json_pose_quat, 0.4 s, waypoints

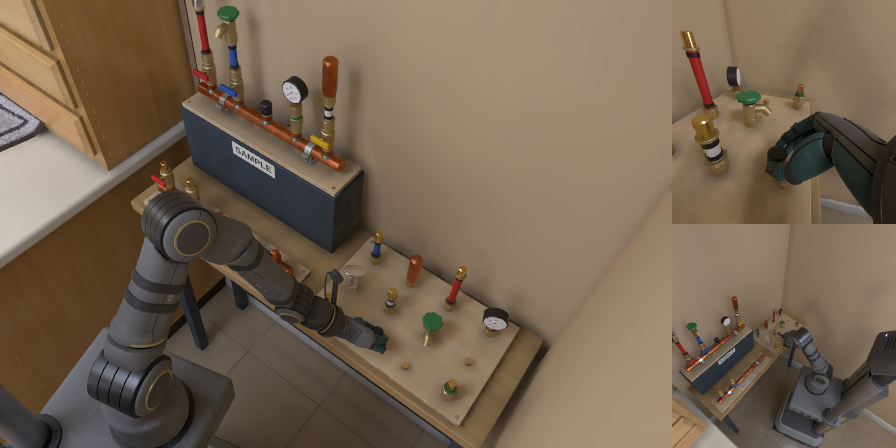R 394 -312 33, 58 -27 -77, -42 -91 0, 20, tips 13 23 104, 17 56 105, 3 55 105. Base. Camera -172 -410 1105, 58 21 -78, 38 -92 4
{"arm": {"position": [0.394, -0.312, 0.033], "rotation": [0.073, 0.920, -0.200, 0.329], "gripper": 0.020, "thumb": [0.013, 0.023, 0.104], "index": [0.017, 0.056, 0.105], "middle": [0.003, 0.055, 0.105]}, "base": [0.000, 0.000, 0.000]}

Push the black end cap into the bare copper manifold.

{"arm": {"position": [0.425, -0.255, 0.079], "rotation": [0.059, 0.928, -0.159, 0.332], "gripper": 0.005, "thumb": [0.014, 0.036, 0.101], "index": [0.017, 0.048, 0.103], "middle": [0.004, 0.050, 0.103]}}
